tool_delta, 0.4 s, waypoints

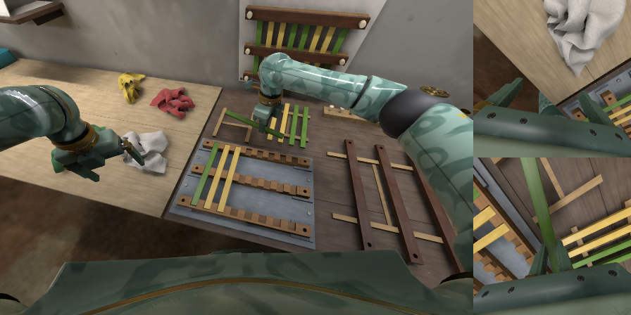R 99 428 408, 0 100 2, 52 -2 85, 19. L -333 391 213, 0 100 0, 91 0 42, 110. Base. Camera 519, 0 84 54, 100 0 0

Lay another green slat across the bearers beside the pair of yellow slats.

R482390503501499566481 L500500500500500501500 B500500500
